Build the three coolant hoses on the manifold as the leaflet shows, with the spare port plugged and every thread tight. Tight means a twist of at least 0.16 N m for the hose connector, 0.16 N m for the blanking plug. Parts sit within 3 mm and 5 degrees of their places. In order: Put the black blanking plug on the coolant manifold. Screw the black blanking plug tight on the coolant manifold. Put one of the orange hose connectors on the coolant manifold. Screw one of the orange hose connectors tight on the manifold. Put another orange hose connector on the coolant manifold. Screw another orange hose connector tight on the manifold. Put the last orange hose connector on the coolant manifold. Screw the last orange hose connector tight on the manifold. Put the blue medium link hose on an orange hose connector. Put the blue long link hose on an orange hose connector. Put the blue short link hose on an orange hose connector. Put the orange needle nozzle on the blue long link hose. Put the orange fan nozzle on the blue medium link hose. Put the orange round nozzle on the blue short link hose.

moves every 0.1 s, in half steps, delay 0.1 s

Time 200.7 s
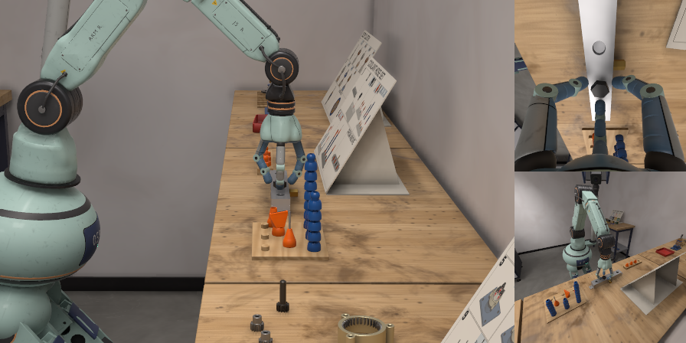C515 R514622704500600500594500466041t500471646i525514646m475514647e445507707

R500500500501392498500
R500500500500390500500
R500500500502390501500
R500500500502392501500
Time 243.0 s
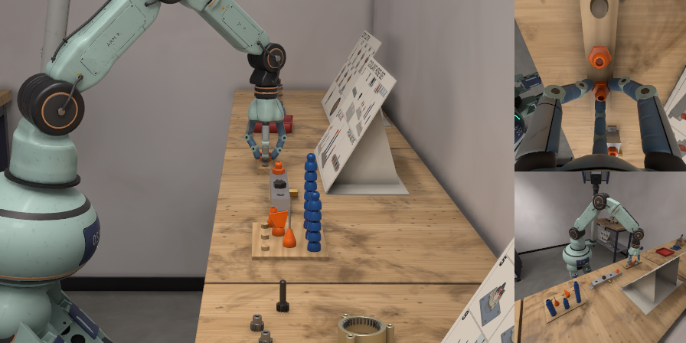C515 R507626780500600500586500448026t500481646i518511646m481511646e447515739

Rt500516492
Rm520489489
hold
hold
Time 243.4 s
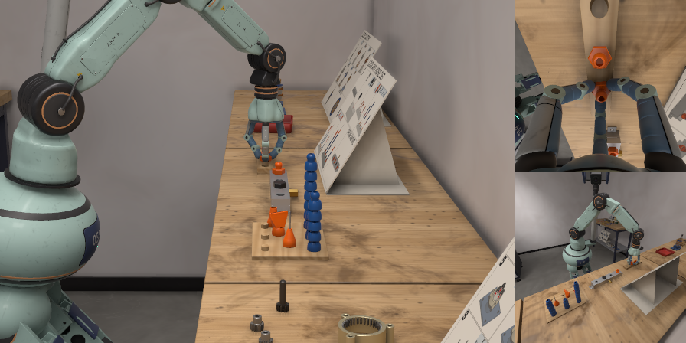C515 R506626780500600500586500448024t500482645i518509645m482510645e447515739

Ri479490489
hold
R500492500
R500478500
R501464494500490500500
R502452483500472500500
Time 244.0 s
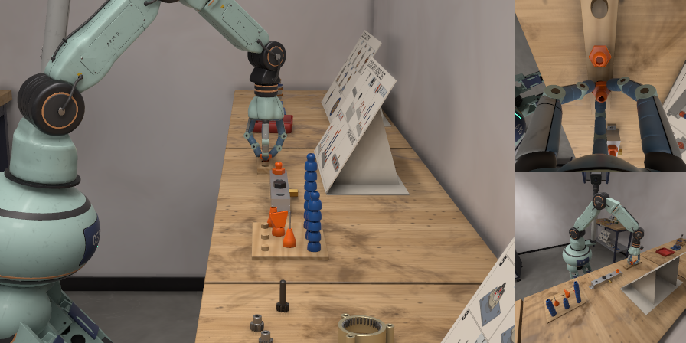C515 R507623780500600500586500449023t500482645i518509645m482510645e446513738

R504452464500444500500
R507464444502416501500t500514493i479491489m520488489
R509476431502398501500
R509482427500392500500
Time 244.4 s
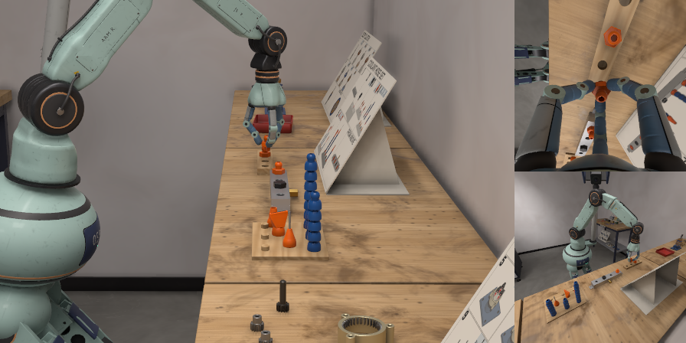C515 R508614771500600501600500497023t500482645i518510645m482510646e442508731

R509484427500388500500
R509486427500390500500
R509488427500390500500
R509488427500392500500
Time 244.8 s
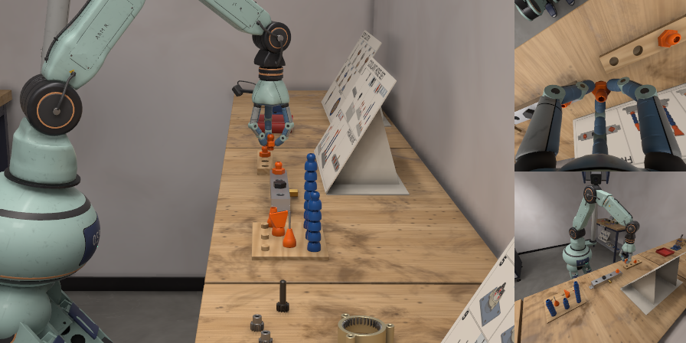C515 R510610754500600501569499572024t500482645i518510645m482510646e440505723

R509488427500390500500
R509488427500388500500
R509488427500390500500
R510488425500390500500
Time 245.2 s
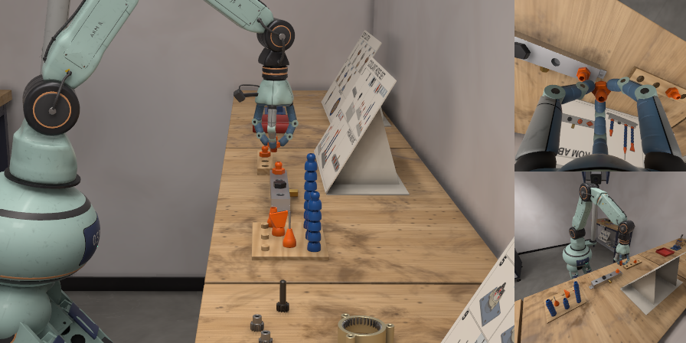C515 R512608738500600501493499600024t500482645i518510645m482510646e438503717

R510494425501390498500
R509502427501390498500i479492489m521489489
R506516443498412499500
R503532466498450499500
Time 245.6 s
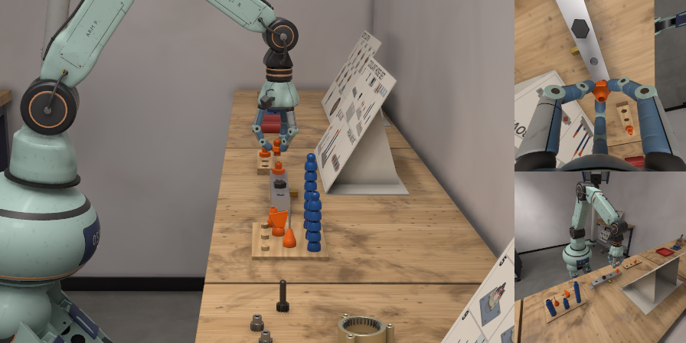C515 R513607722500600501422499563024t500482645i518510645m482510646e439502712

R502530487500480500500
R501514498
R500504500498500499500
hold
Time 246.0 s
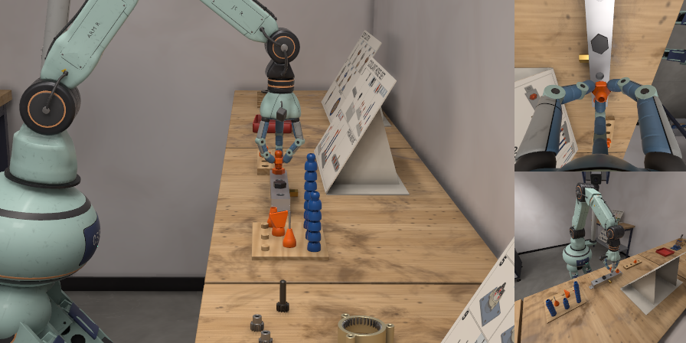C515 R514612719500600500414500551024t500482645i518510645m482510646e440504712

hold
R501510498500502500500
R502522496500504500500
R504526497500506500500
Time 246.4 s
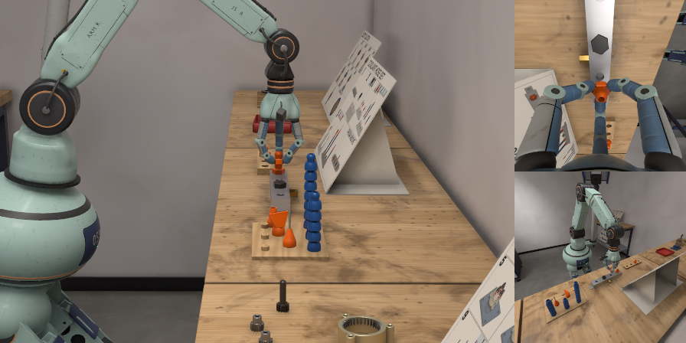C515 R514614718500600500414500552024t500482645i518510645m482510646e442504712

R503526499500506500500t500513494m522490488
R501522498
R500518500
R500516500
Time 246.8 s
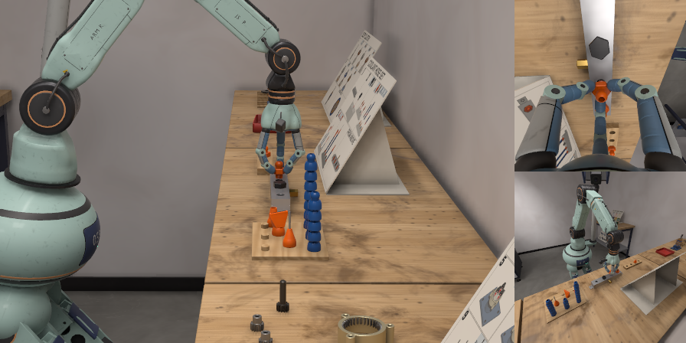C515 R514619718500600500416500554024t500482645i518510646m482511646e444506712

R500512500500504500500
R500508500500522500500
R498504499500546500500
R498500499500576500500
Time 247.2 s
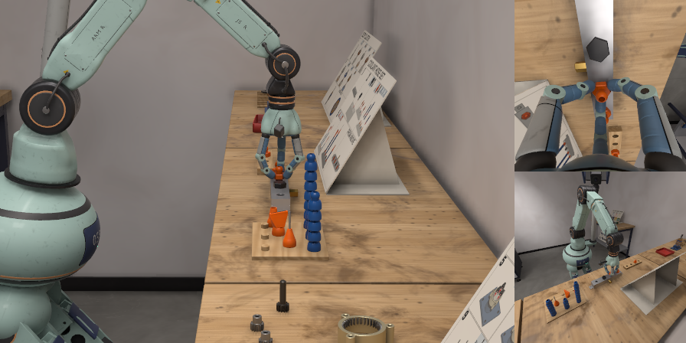C515 R514621718500600500423500564023t500483645i518510646m483512646e445507712

R498500499498602499500t500510495i480494490m518489490
R498500499498612499500t500511495i478494489m519487489
R498500499500616500500t500512495i477494488m520486488
R498500499499614502500t500512494
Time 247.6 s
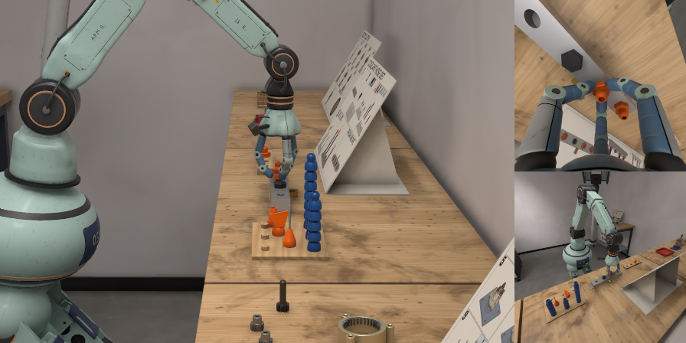C515 R514621718501600500488500599023t500483645i518509645m483512646e444506712

R500500500499614502500i476494488
R499502502500614500500
R499500502500614500500
R500500500499614502500
